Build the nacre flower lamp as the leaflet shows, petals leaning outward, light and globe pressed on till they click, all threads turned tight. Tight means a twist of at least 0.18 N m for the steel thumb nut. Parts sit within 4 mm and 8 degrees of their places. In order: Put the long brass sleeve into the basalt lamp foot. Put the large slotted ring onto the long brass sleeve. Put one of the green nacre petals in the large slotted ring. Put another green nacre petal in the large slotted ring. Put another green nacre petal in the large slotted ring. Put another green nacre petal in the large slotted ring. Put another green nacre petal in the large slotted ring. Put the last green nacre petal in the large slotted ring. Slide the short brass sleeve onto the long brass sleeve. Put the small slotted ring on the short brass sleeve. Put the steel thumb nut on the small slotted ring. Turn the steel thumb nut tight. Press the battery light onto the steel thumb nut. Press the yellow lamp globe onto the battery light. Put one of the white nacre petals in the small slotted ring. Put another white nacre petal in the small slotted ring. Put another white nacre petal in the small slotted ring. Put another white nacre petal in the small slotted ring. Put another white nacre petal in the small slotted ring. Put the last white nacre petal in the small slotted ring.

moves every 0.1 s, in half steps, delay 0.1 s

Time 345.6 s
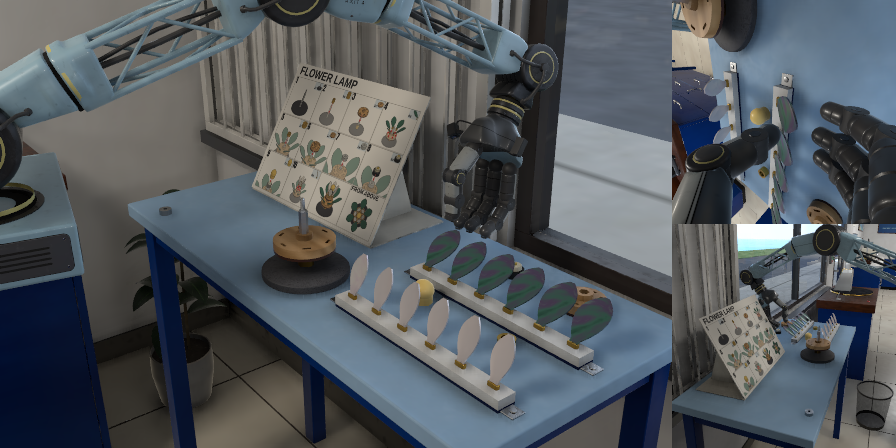C524 R549633564456580459564560549032t500486675i530548678m500542678r470548678e479535554

Ri500501500
hold
hold
R496504497
R493512493
R486520487
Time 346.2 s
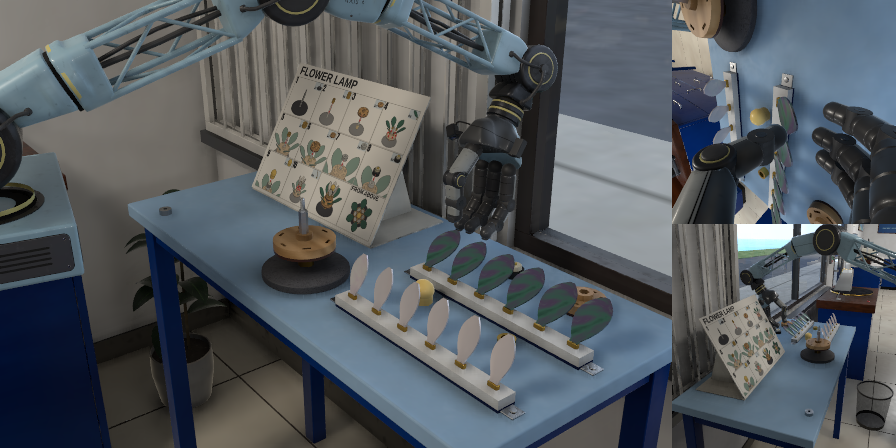C524 R549634564456580459564560549027t500491674i530550678m500542678r470550678e479535554

R480524484
R480524484
R484522485
R488516488
R491508492500500498500
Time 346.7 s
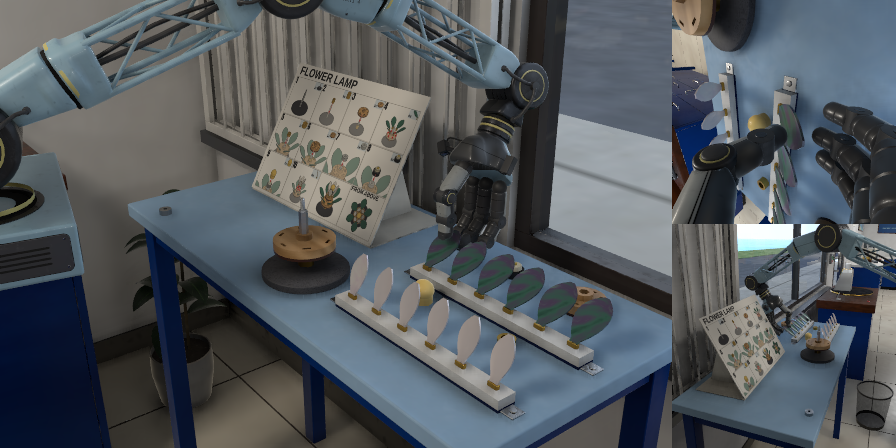C524 R545641560456580459564560549027t500491674i530550678m500542678r470550678e478532553

R496504497
hold
hold
hold
Rt500512493m500490500
Rm500492501
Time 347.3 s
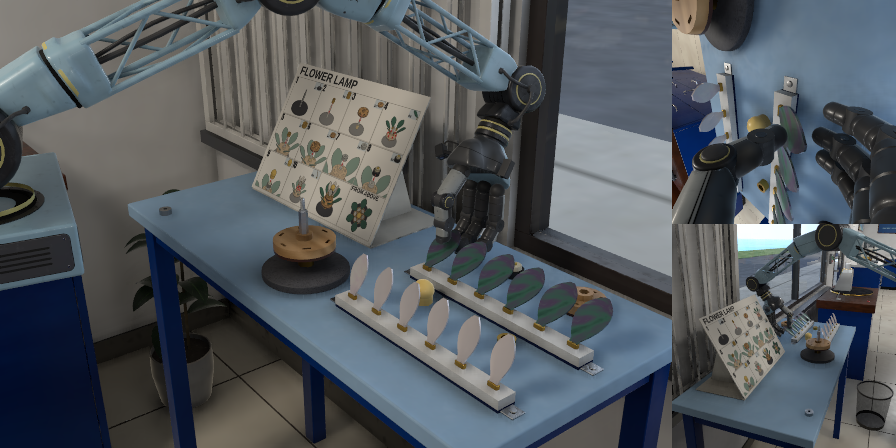C524 R544641559457580459564559549027t500491674i530550678m500542678r470550678e478531553

Rm500489499
Rm500489499
Rm500488498
Rm500489499
Rm500490499
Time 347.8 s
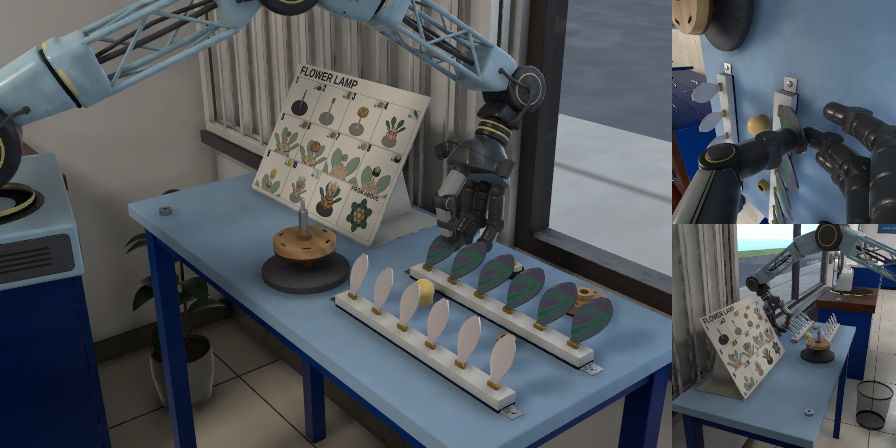C524 R544641559457580459564559549001t500502667i530550678m500527677r470550678e478531553

Rt500500501m500490498
Rt500499502m500489497
Rt500499502
R498500500t500500502
hold
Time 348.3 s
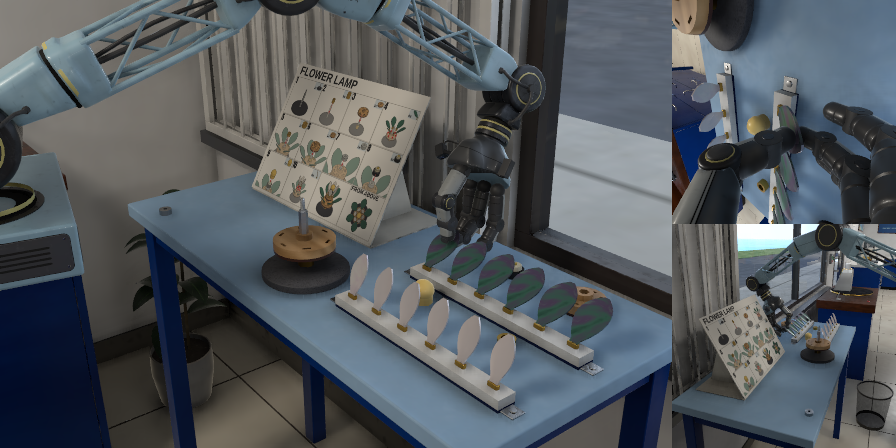C524 R544641559457581459564559549000t500500669i530550678m500521677r470550678e478531553

Rt500503500
R500494500
R500488500
R500476500
R498464498
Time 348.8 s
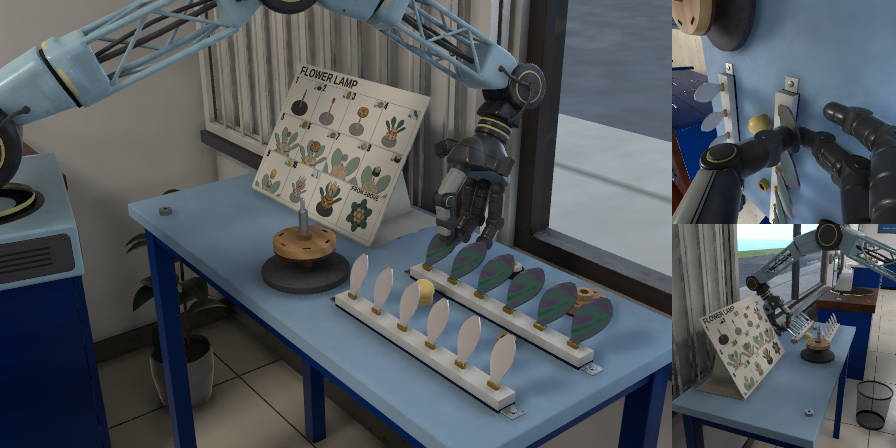C524 R544640559457581459564559549000t500500671i530550678m500520677r470550678e477530553

R491452494
R481444491
R457440492500494500500
R431440498500486502500
R410446515500472502500
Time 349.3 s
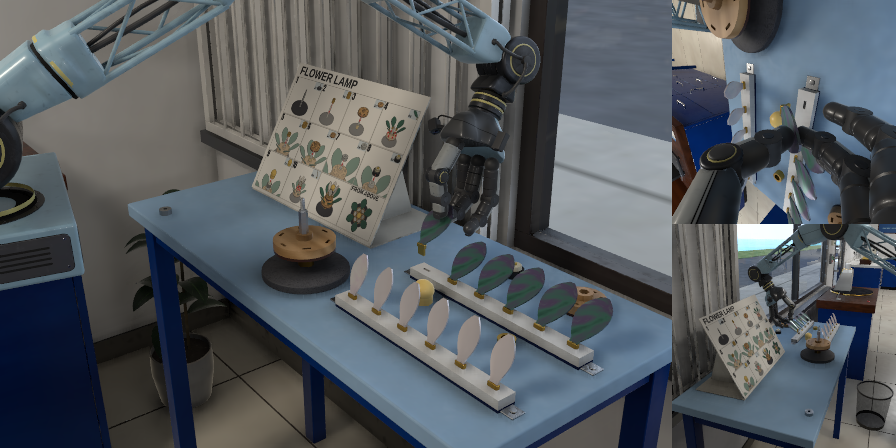C524 R539627558458581458564559550000t500499671i530550678m500520677r470550678e472518551

R403456532500458500500
R396460549498444500500
R390460560498434500500
R389464566500428502500
R389468566500428502500
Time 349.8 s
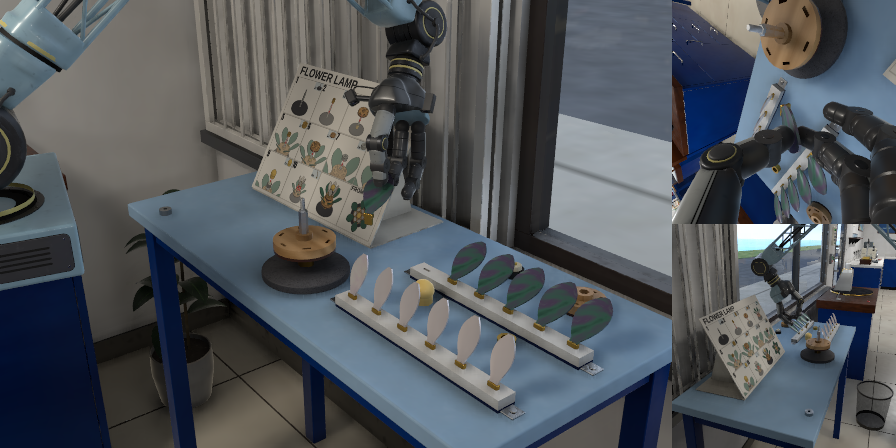C524 R513615567480580444537559572000t500499671i530550678m500520677r470550678e448491556

R392484562500434500500
R393500556500442500500
R410522539500456502500
R433540523500474502500
R459546511e502506513
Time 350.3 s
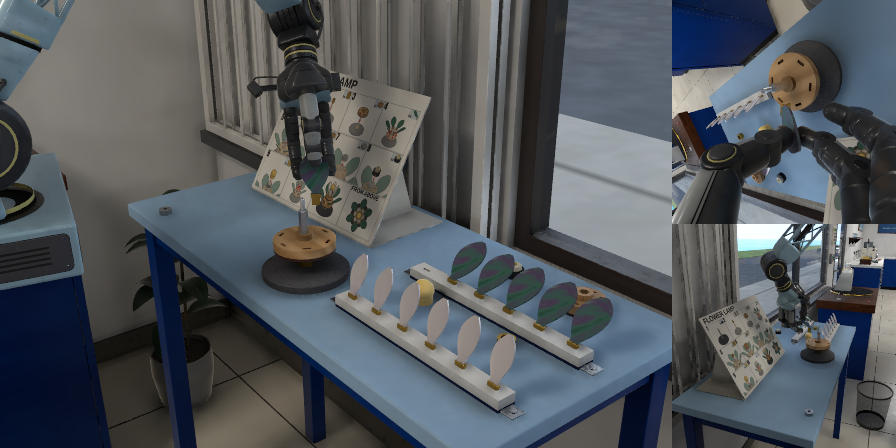C524 R485613582514580442491560580000t500499671i530550678m500520677r470550678e424476559

R479538504502498500500e512510510
R492526499
R498514500
hold
hold
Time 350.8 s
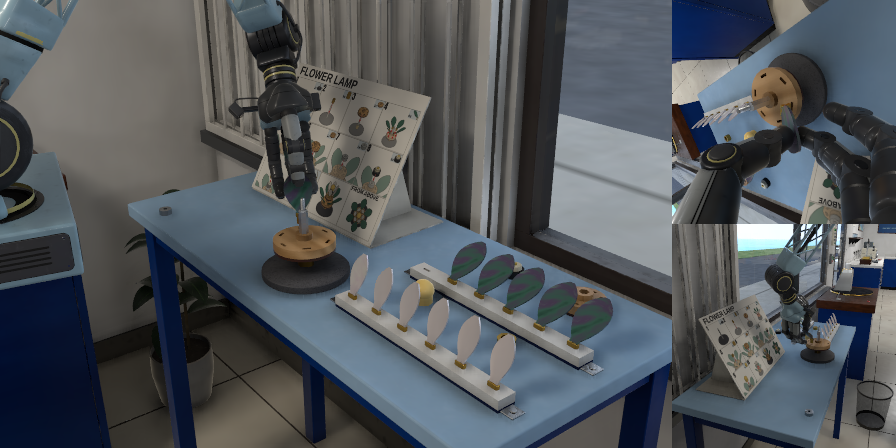C524 R479622583516580443487559580000t500499671i530550678m500520677r470550678e425478562

hold
hold
R497504504494502497500
R497508508491504494500
R499510506492504497500
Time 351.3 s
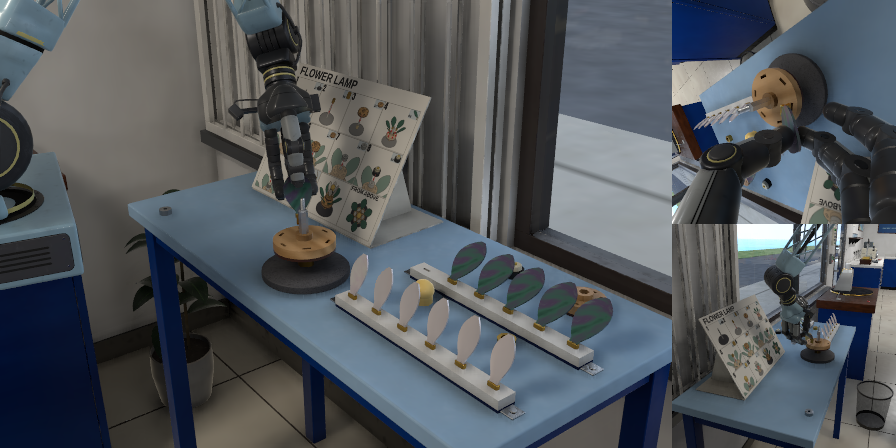C524 R478623584516579441489561578000t500499671i530550678m500520677r470550678e425479563

R504506499
R505504497
R502504500
R502504500
R502504498
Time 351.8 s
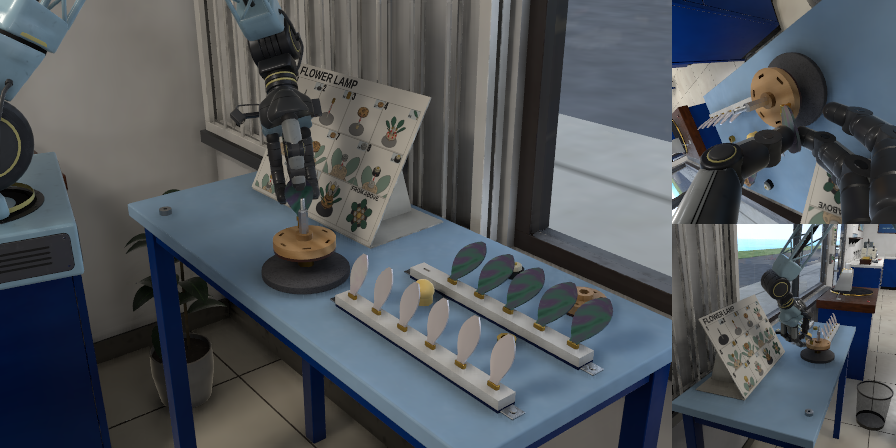C524 R479624584516577439491563577000t500499671i530550678m500520677r470550678e427481566

R498506498
R496510499502500498500
R496512497
R498512498502500500500
R500508500
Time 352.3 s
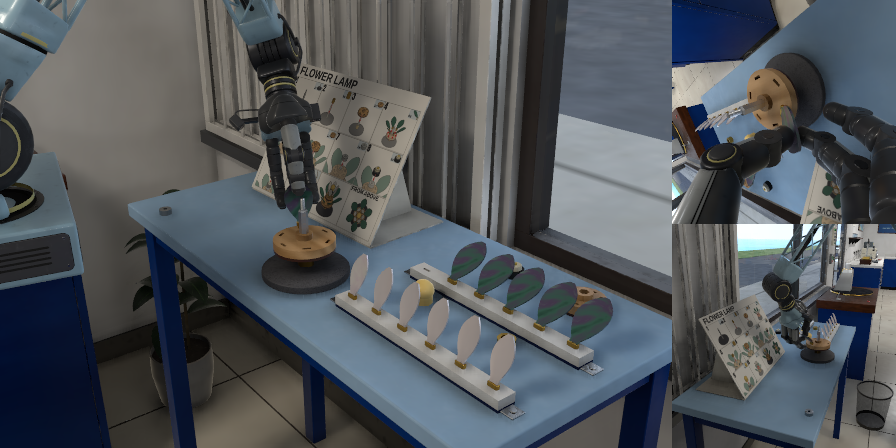C524 R479627584517578439491562578000t500499671i530550678m500520677r470550678e427482566

hold
hold
Rt500497501m500508500
Rt500496502m500508499
Rt500495503
Rt500498501m500509499
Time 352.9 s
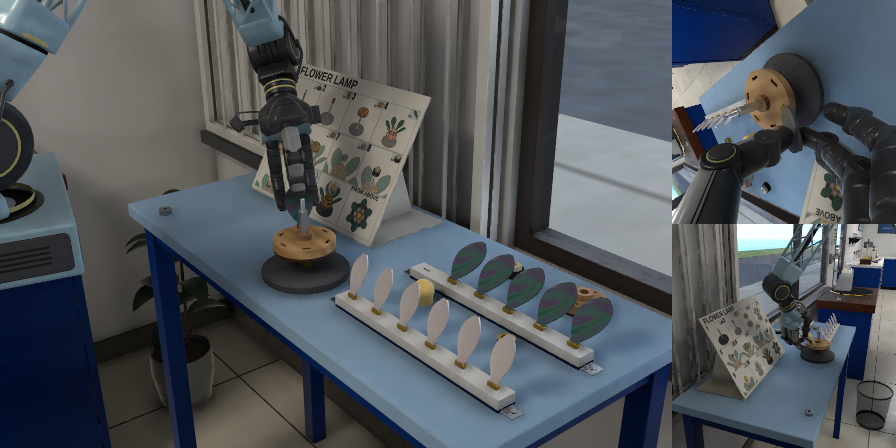C524 R479628584516578440491562578004t500498672i530550678m500525677r470550678e428482567

Rt500501500m500511501
Rt500501499m500512501
Rt500498500m500510501
Rt500497500m500506501
Rt500496501
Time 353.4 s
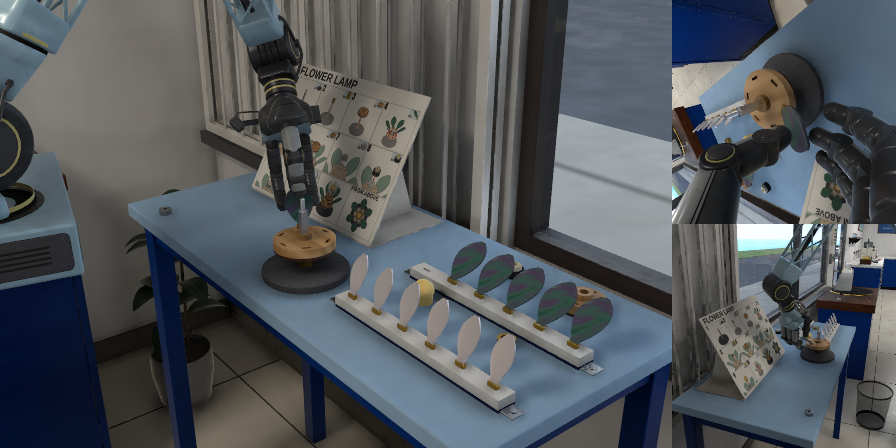C524 R479628584516578440491562578020t500496673i530550678m500540677r470550678e428482567

hold
hold
R499494504t500498500
R500488510
R501474518t500499500
R506460523500504500500
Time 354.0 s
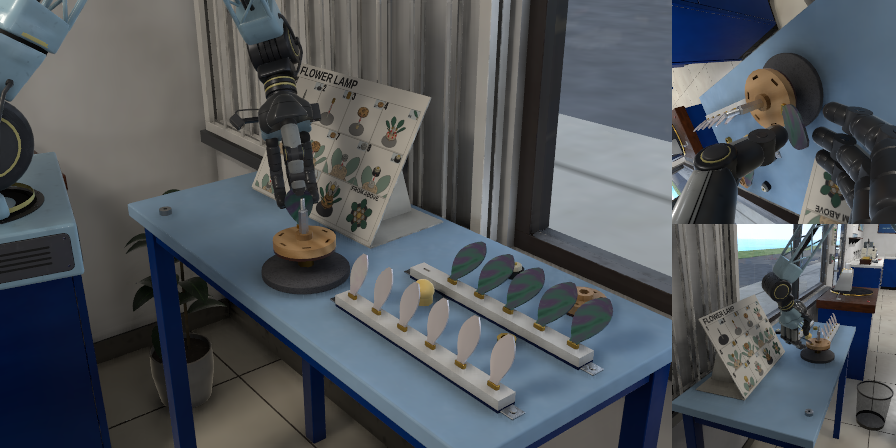C524 R479626585516578440491562578027t500492674i530550678m500543678r470550678e427482566

R524444514500518502500
R547436498499534506500
R575442468498552510500
R595454444500566510500
R608470430500574510500
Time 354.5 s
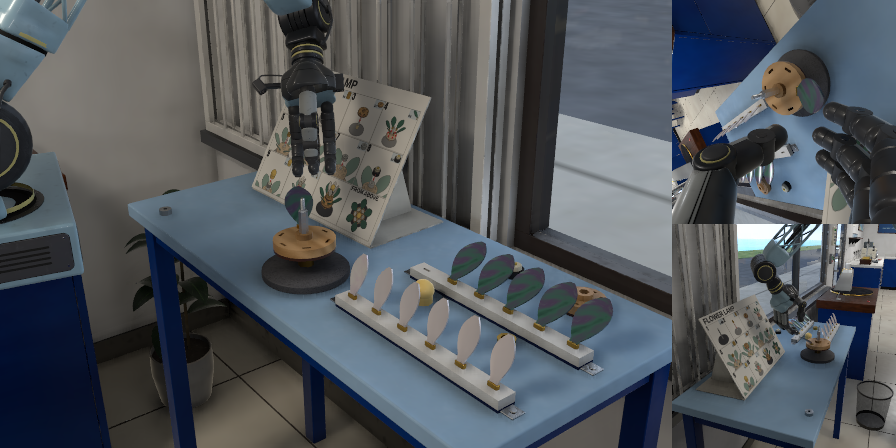C524 R488612585499578438508562578027t500492674i530550678m500543678r470550678e431482562

R613482424502576513500
R617492425504576511500
R619500425504576511500
R618508429505568509500
R617518435503556507500
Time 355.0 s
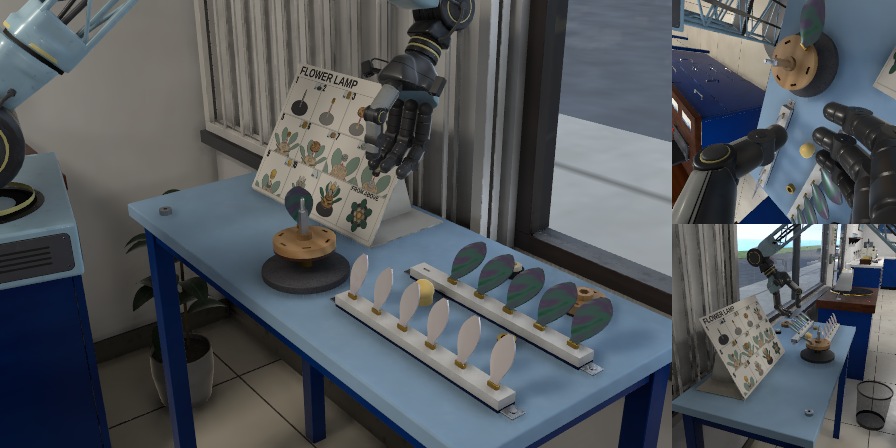C524 R517606567453578458551563559027t500492674i530550678m500543678r470550678e457499552

R607524448501538504500
R599530459502520502500
R585538466502510500500
R572548472500504500500
R563554477
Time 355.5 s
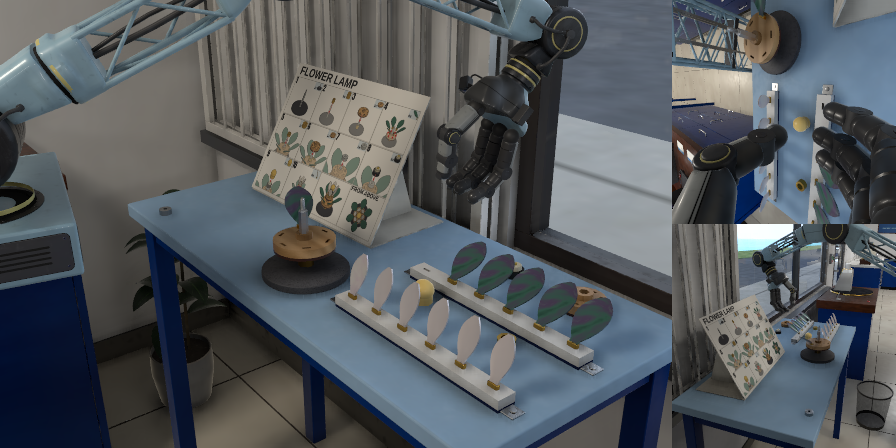C524 R545613555440576477565564542027t500492674i530550678m500543678r470550678e479527543

R552566481
R540584483
R519586485
R498576487
R486554487
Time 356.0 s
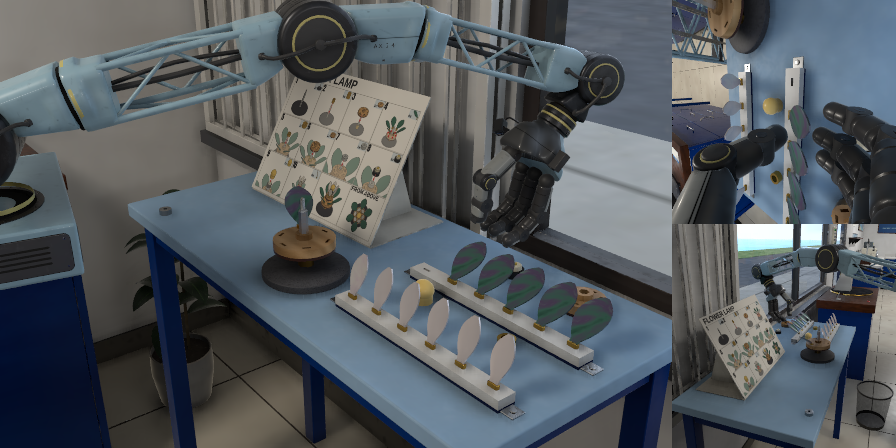C524 R557631550439576477564564542027t500492674i530550678m500543678r470550678e489554541

R482536487
R484524489
R487514492
R492508497
hold
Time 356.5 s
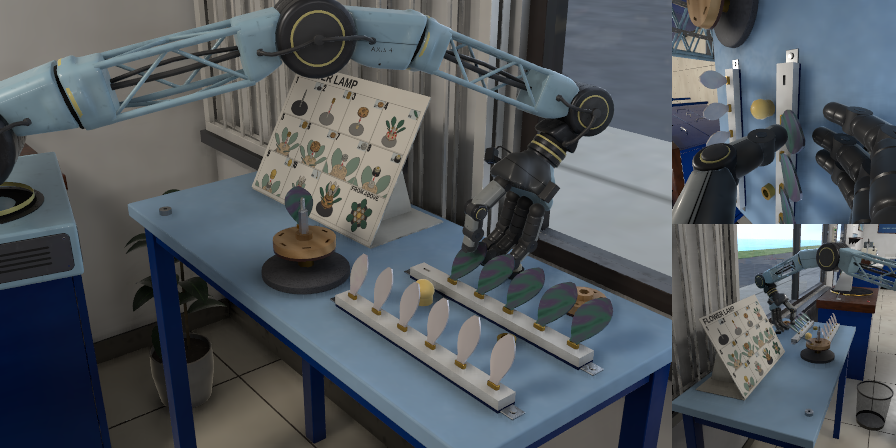C524 R553641547439576477564564542027t500492674i530550678m500543678r470550678e488551540

hold
hold
Rt500512493m500490500
Rm500494502
Rm500489499
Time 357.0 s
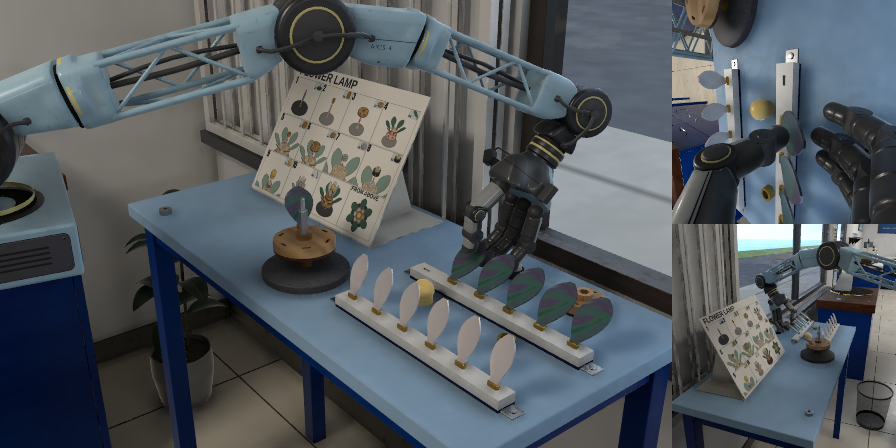C524 R553641547439576477565564542018t500497671i530550678m500538678r470550678e488550540

Rm500488498
Rm500487498
Rm500489499
Rt500500501m500490499
Rt500499502m500489498
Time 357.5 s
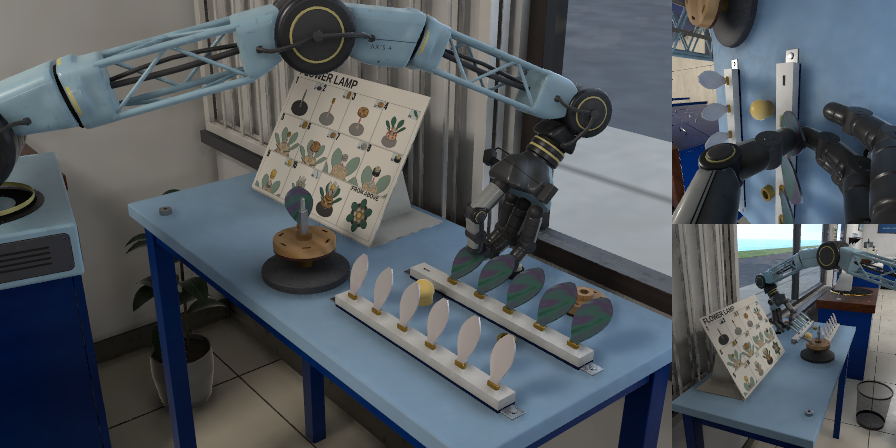C524 R553641547440576477565564542000t500503667i530550678m500524677r470550678e488550540

Rt500498503
Rt500498502m500491497
hold
Rt500501499
Rt500503498
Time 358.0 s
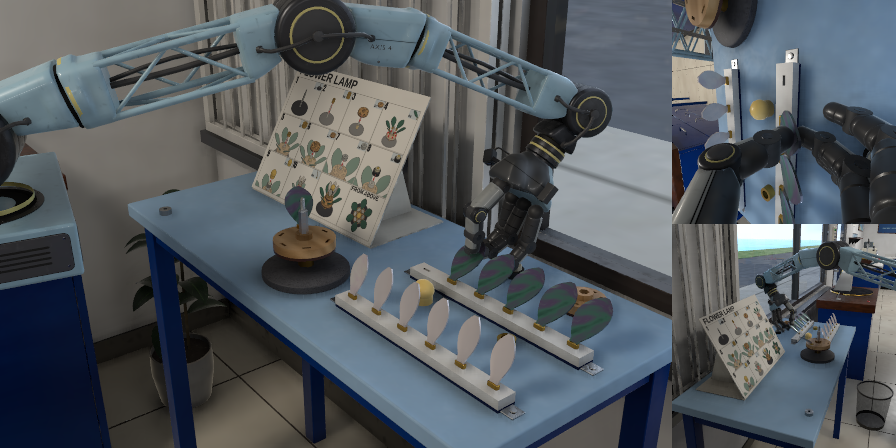C524 R553641547440576477565564542000t500499671i530550678m500520677r470550678e488550540

R500494498
R500486500
R500476500
R496466499
R489456496500496500500
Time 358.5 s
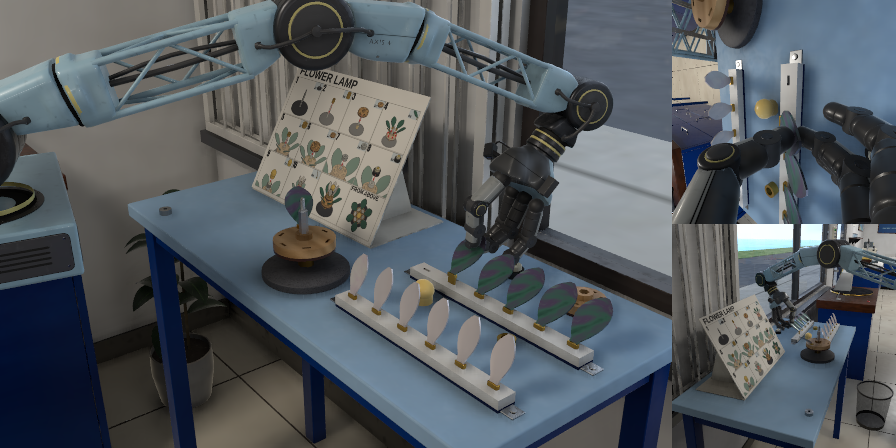C524 R553638547440576477565564542000t500499670i530550678m500520677r470550678e488549540

R479448492500492500500
R463444491500482500500
R451442491500472500500
R440442494500466500500
R432448496500460500500e437390511
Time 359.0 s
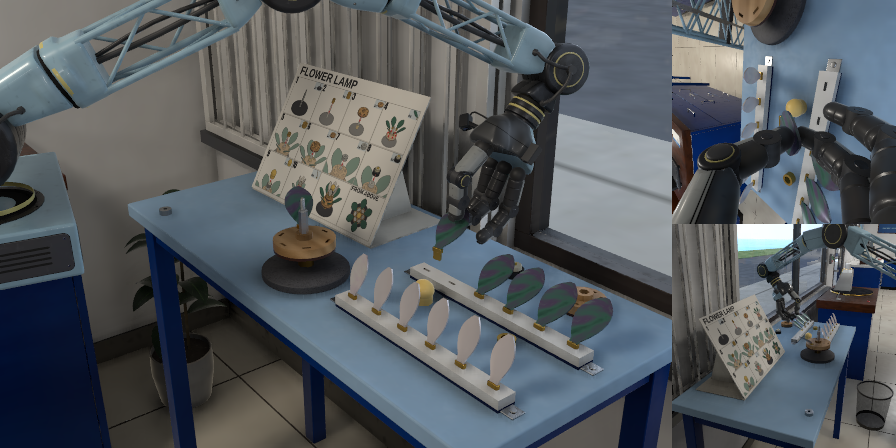C524 R544623544444576468557564552000t500499670i530550678m500520677r470550678e480529541

R427454499500454500500
R422456503500452500500
R416458505500450500500
R413460509500448500500
R409464510500446500500e409408498
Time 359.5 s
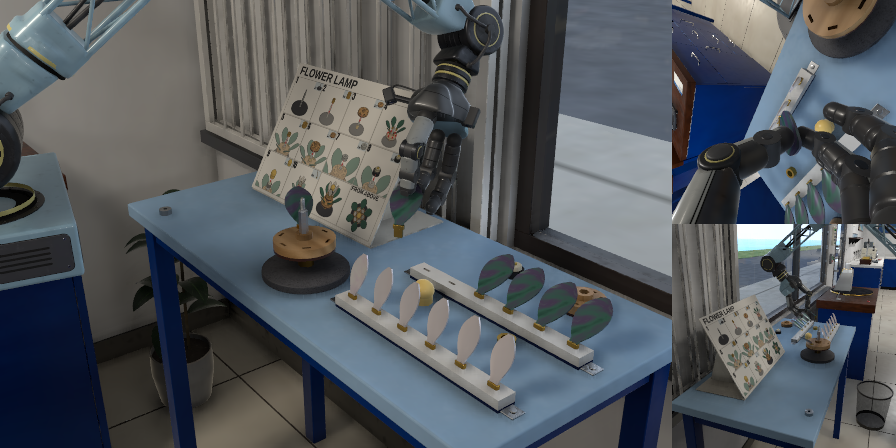C524 R523612544463577447529563572000t500499670i530550678m500520677r470550678e460499545

R404468514500446500500e407412488
R400470515500444500500e400418489
R395474520500442500500
R390478523500440500500
R384484526500438502500
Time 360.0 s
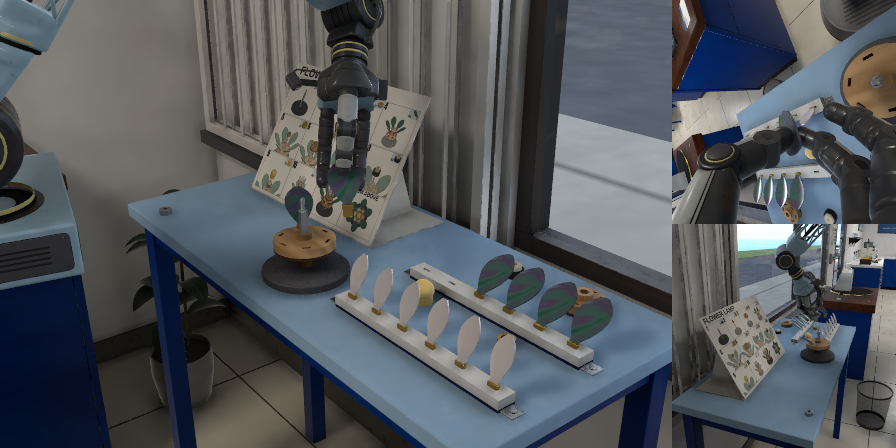C524 R496604548496577436489564576000t500499670i530550678m500520677r470550678e433475542

R379490531500434502500
R382502538500432500500
R389516543500434500500
R410536551500436502500
R433552555502440502500
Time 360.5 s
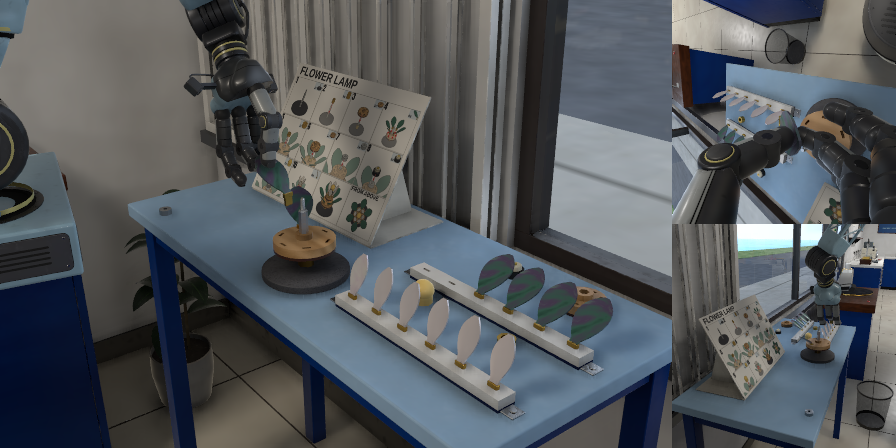C524 R466605558536576445446565554000t500499670i530550678m500520677r470550678e402461538

R467562551502454502500
R493562541502468502500
R507552530502482502500
R507538516
R505522505
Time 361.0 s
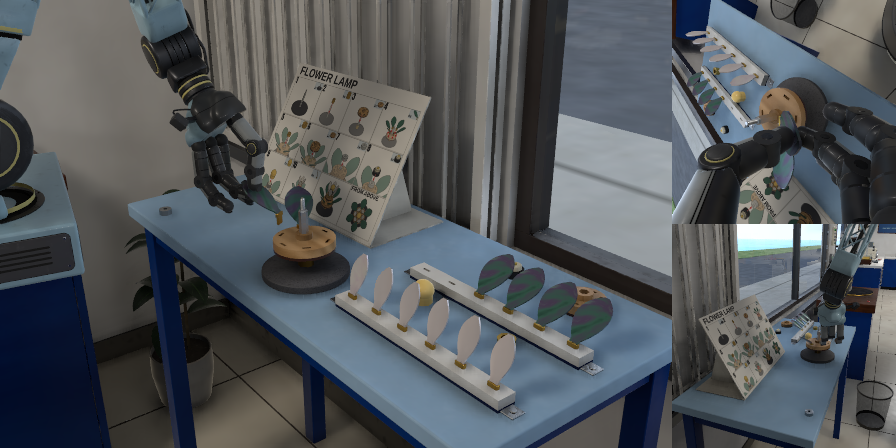C524 R460620570551576460431564533000t500499670i530550678m500520677r470550678e405464547

R504512501
hold
hold
hold
R496502499
R492504501502500502500
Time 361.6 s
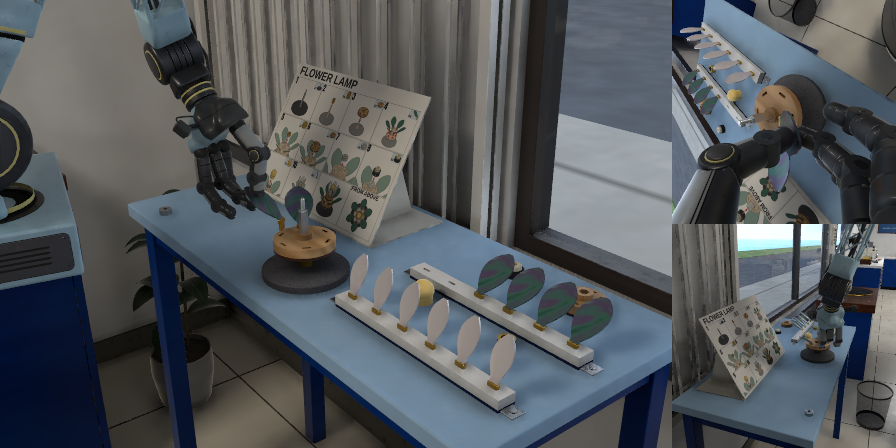C524 R461623570551577460430563534000t500499670i530550678m500520677r470550678e408466550

R493504503
R498504502
R500506500
R502508500
R502506500
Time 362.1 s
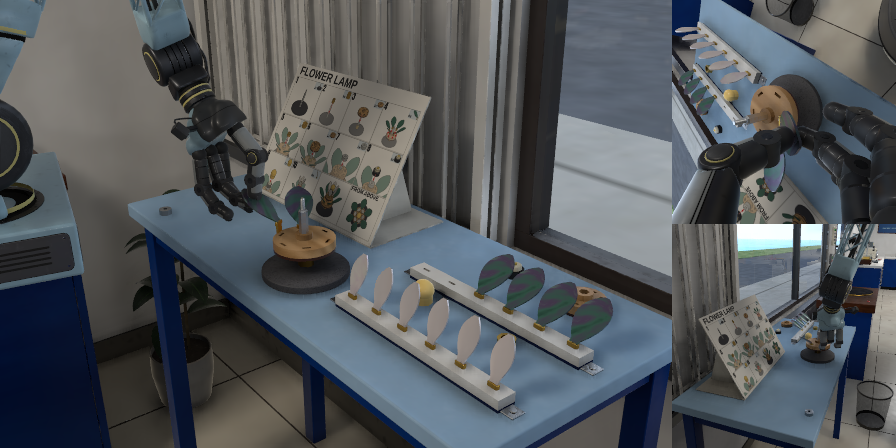C524 R460624571550577461430563534000t500499670i530550678m500520677r470550678e409466550

R500504502
R500504502
R500504500
R502506498
R501508496502500502500
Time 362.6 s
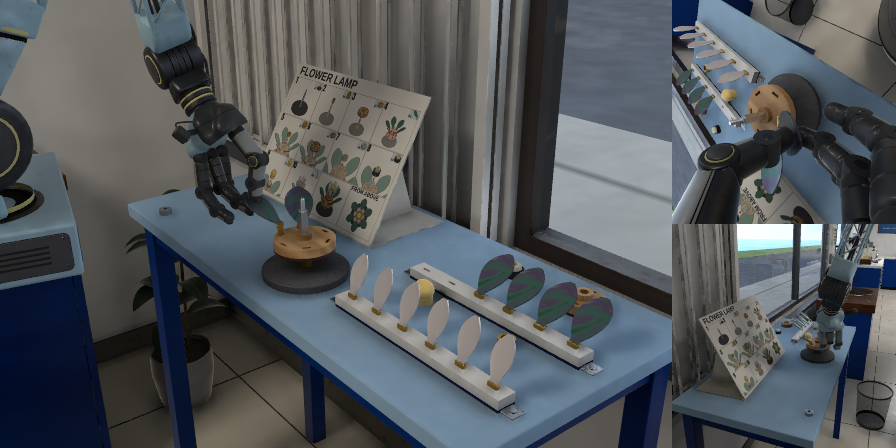C524 R460626571550577461430563534000t500499670i530550678m500520677r470550678e410467552

R503512496
R502512498502500502500
R500508500
hold
hold
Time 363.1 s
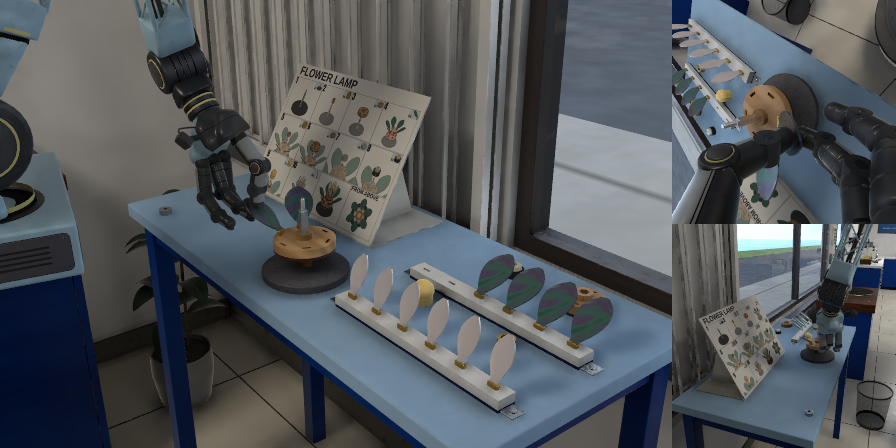C524 R460628571548579461429561535000t500499670i530550678m500520677r470550678e412468552

hold
Rt500492504m500508500
Rt500485507m500508499
Rt500479509
Rt500493503m500509500
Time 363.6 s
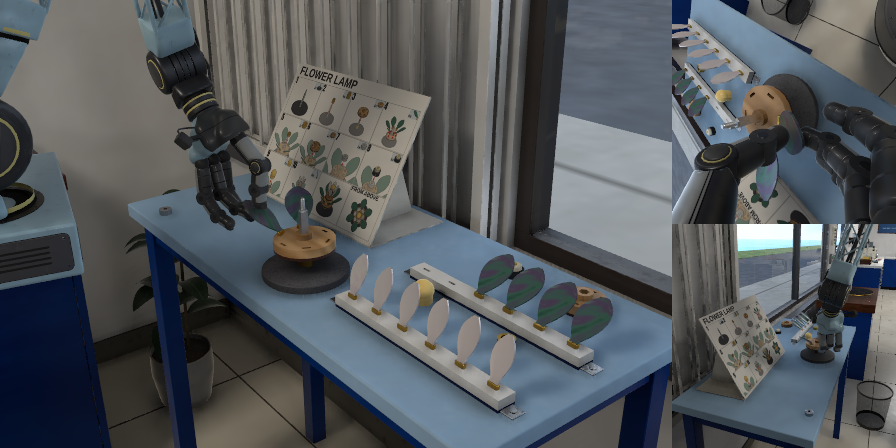C524 R460628570548579462429561535012t500491675i530550678m500526676r470550678e412468552

Rt500503499m500511501
Rt500507497m500512501
Rt500506497m500510501
hold
hold
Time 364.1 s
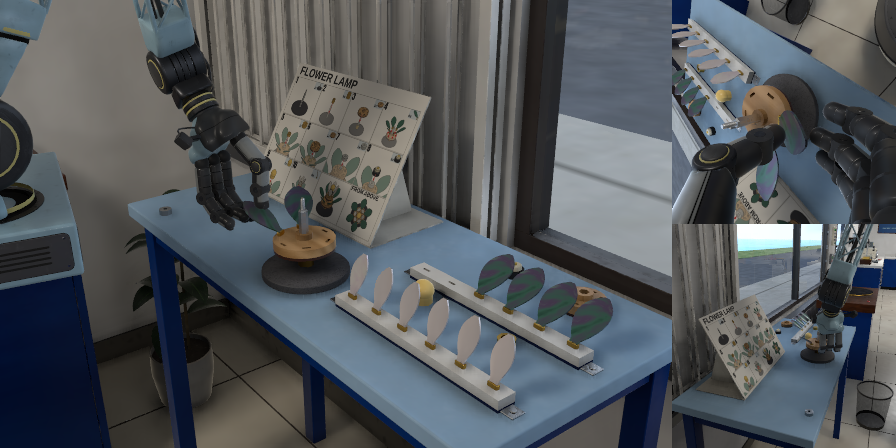C524 R460628570548579462429561535027t500490675i530550678m500540677r470550678e412468552

hold
R498496502
R491488505
R482472511
R478456512500502500500
R489436506500504500500
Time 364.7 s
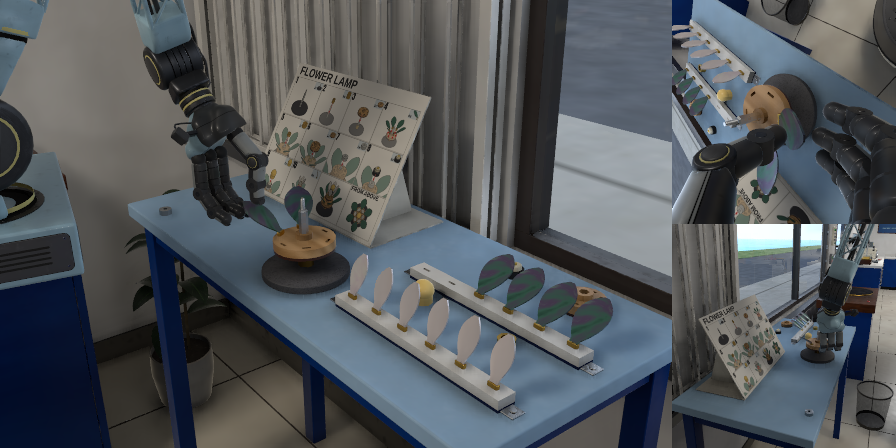C524 R458625572548579462429561535028t500491674i530550678m500542678r470550678e409467551

R509424497500510500500
R544428481500524498500
R581440470503538496500
R606460462503550496500
R619476460503556494500
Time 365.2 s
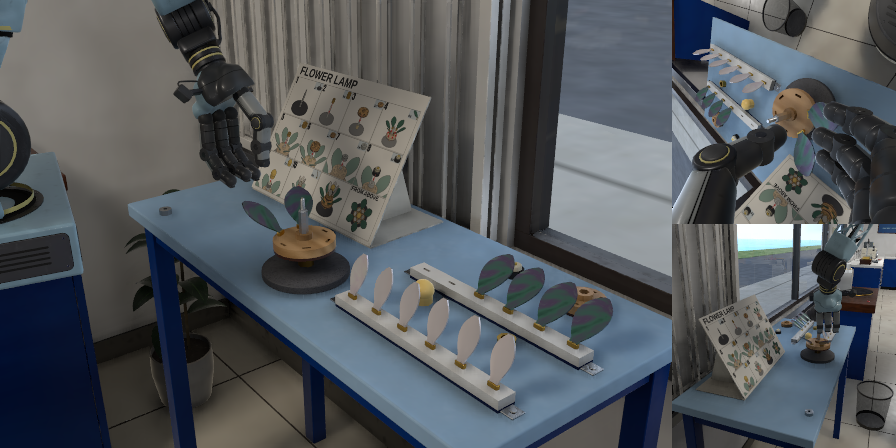C524 R465607569542579455437561547028t500491674i530550678m500542678r470550678e400461540

R624492463503558494500
R626500463501560492500
R628504464499560492500e608554519
R628510468499558492500
R625516469499556492500
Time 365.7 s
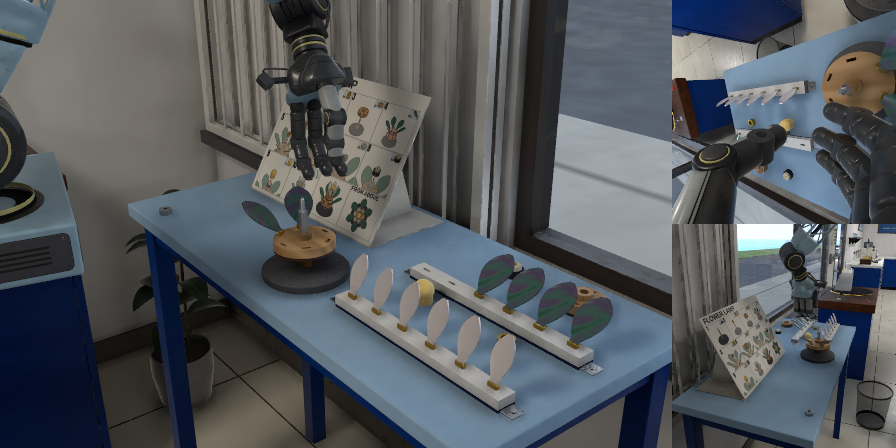C524 R498604559516579441475561575028t500491674i530550678m500542678r470550678e424471544

R623518473499556492500
R614520475497552491500e590580532
R606524476497548493500e581582535
R597524481497544493500
R591526479497542493500
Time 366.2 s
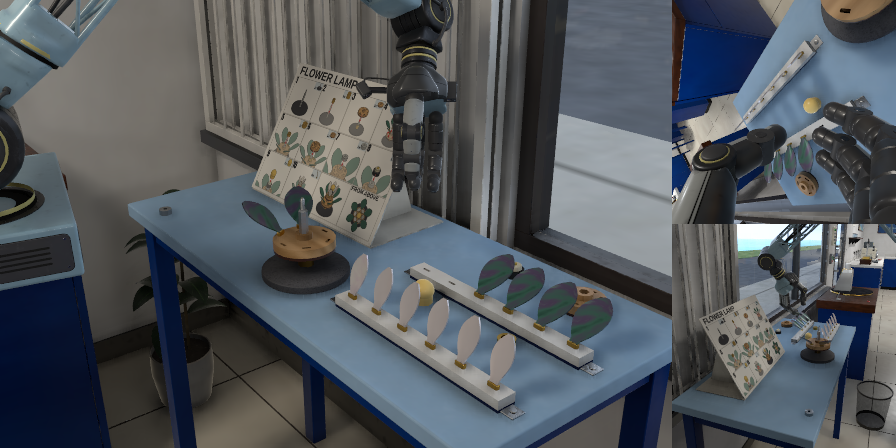C524 R530609551488578439519562576028t500491674i530550678m500542678r470550678e451492550

R585530478497540493500
R576532481497536495500
R569536480497532495500
R562540481497530495500
R560544480496528497500
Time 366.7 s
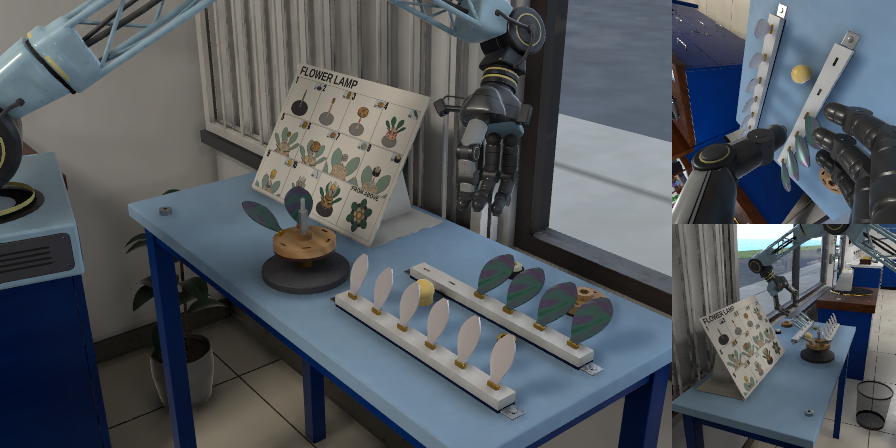C524 R552617546469578445548563561028t500491674i530550678m500542678r470550678e472519551

R555560473496524497500
R544576467498518498500
R520570467498510498500
R499558471
R486540477500500500500
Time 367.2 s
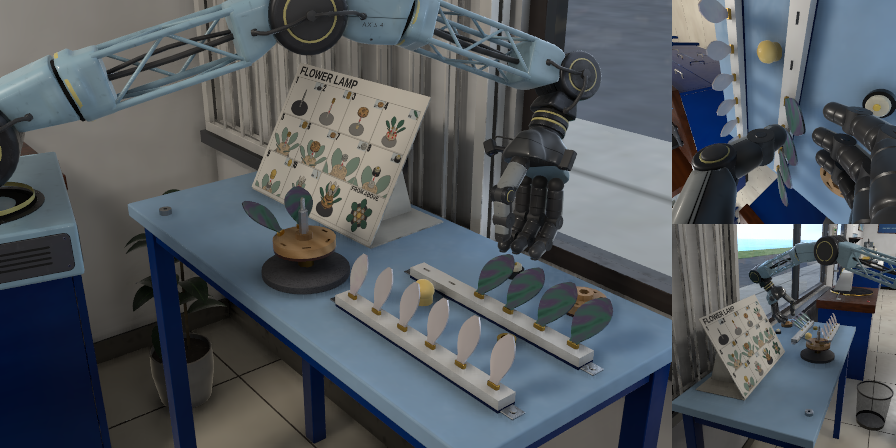C524 R565634539460577451560563549028t500491674i530550678m500542678r470550678e485546547

R485528483
R488516490
R491508494
R496504497500500498500
hold
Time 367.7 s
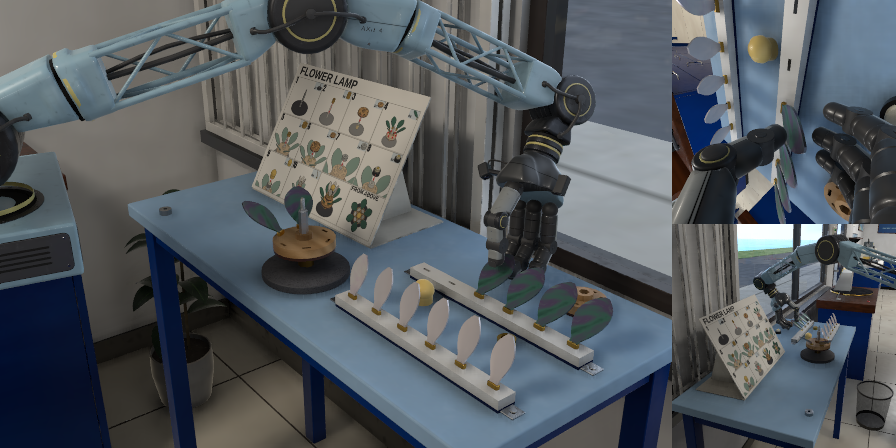C524 R562641535460577451560563549028t500491674i530550678m500542678r470550678e485544545

hold
hold
Rt500513493m500491501
hold
Rt500510494m500489500
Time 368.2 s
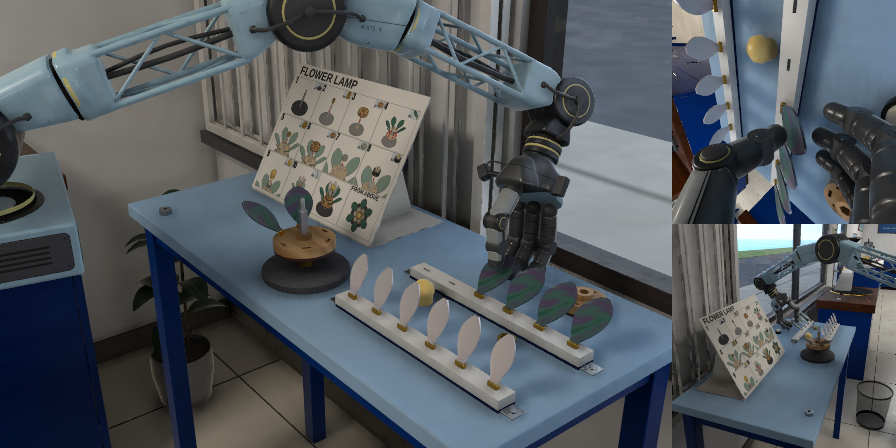C524 R562641534460577451561563549024t500493673i530550678m500541678r470550678e485543545

Rm500488499
Rm500488498
Rt500501499m500489498
Rm500489498
Rm500489498
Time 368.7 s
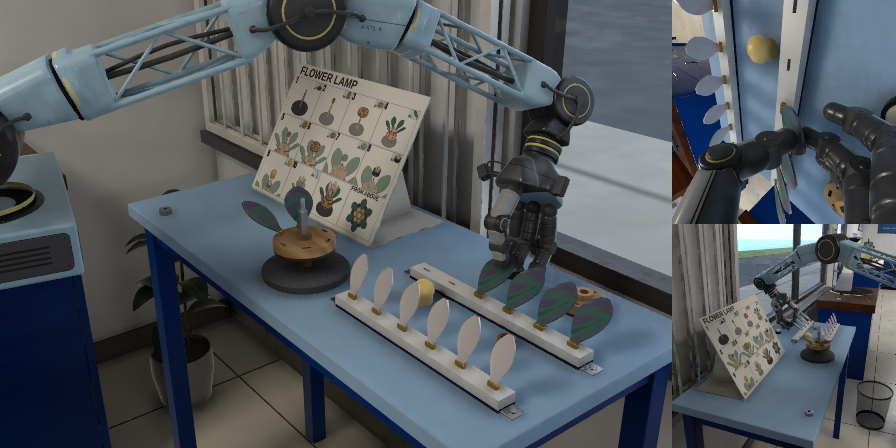C524 R562641534460577451561563549000t500503667i530550678m500524677r470550678e485543545

Rt500500501m500489497
Rt500500502
Rt500500502
Rt500501502
R500498500
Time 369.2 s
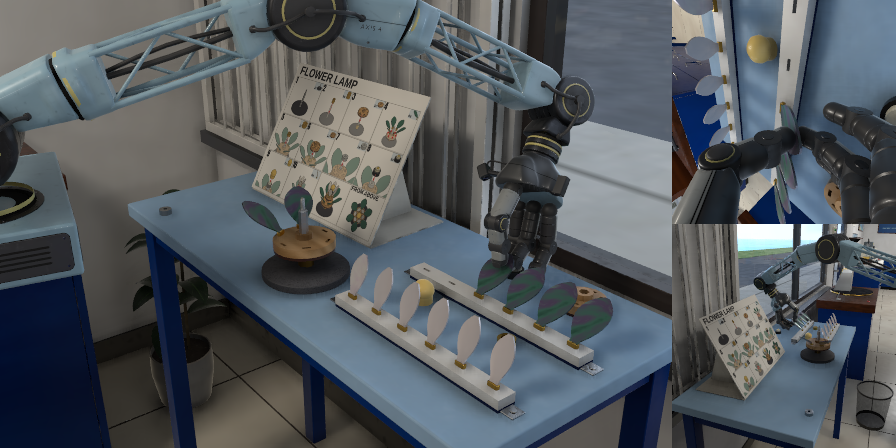C524 R562641534460577451561563549000t500500670i530550678m500521677r470550678e485543545

R500494500
R500488500
R500476500
R498466500
R487456496
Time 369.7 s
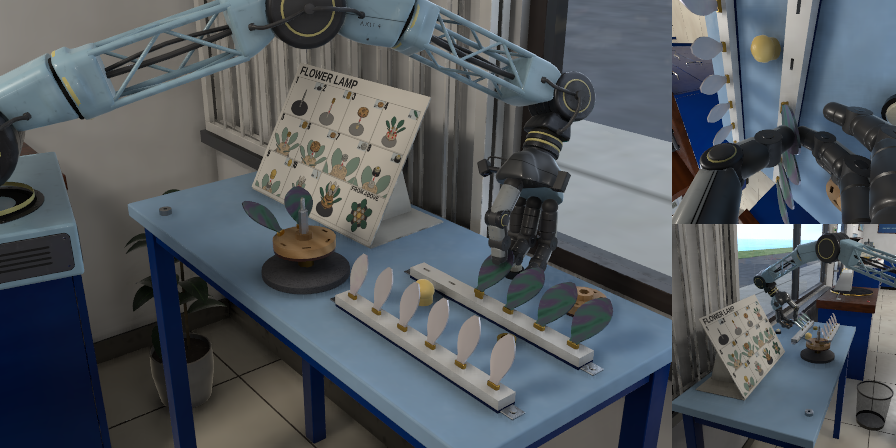C524 R562638534460577451561563549000t500500671i530550678m500521677r470550678e484542545

R475450494
R451448503
R427454520500498500500
R411462545
R403470566
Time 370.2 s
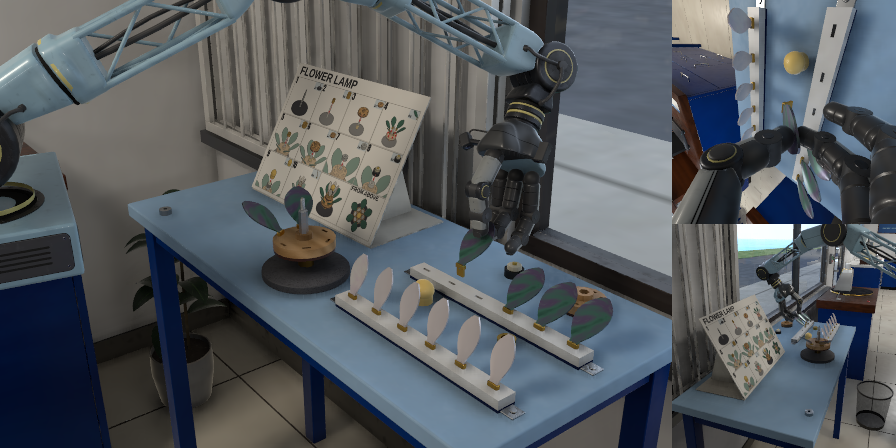C524 R551626535461577450561562549000t500499671i530550678m500520677r470550678e476523546

R405474579500500502500
R406474583500498502500
R408476585e449448525
R408476585
R408482581500500502500
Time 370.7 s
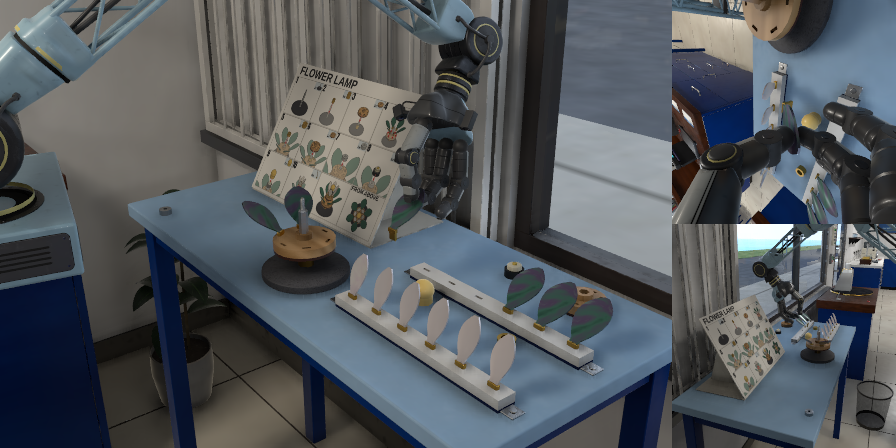C524 R525619556462577449560562550000t500499672i530550678m500520677r470550678e461504554

R409490579
R418504565
R433516545
R457526525
R476526512
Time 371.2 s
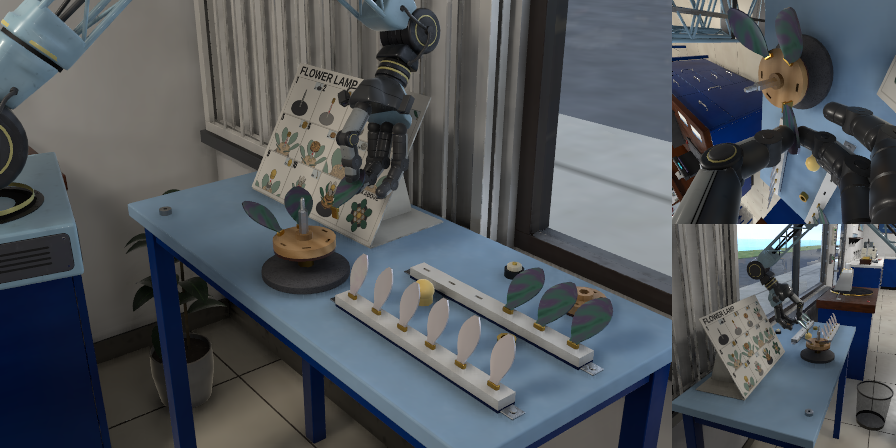C524 R503618574462577449560563550000t500499672i530550678m500520677r470550678e449496561

R491520505502500500500
R498512500
hold
R500502500
R500500500
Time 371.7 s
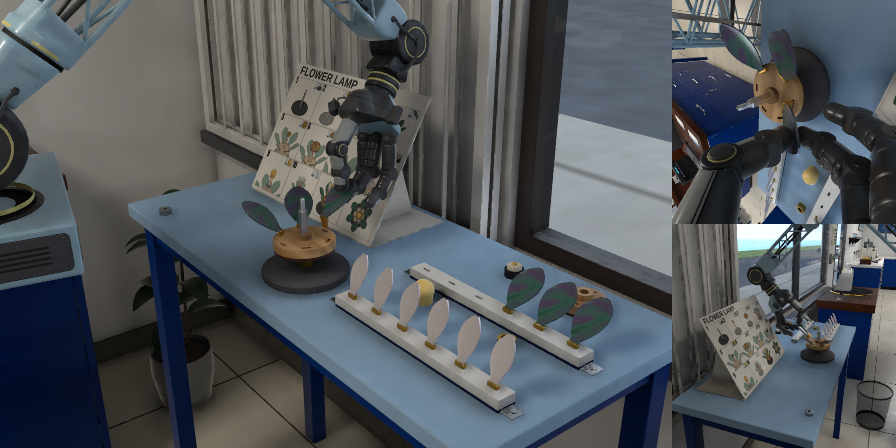C524 R499623575462577449559563551000t500499672i530550678m500520677r470550678e450497562

hold
hold
R502502502495500503500
R501504506493500505500
R501506504495498505500
R500502500498498502500
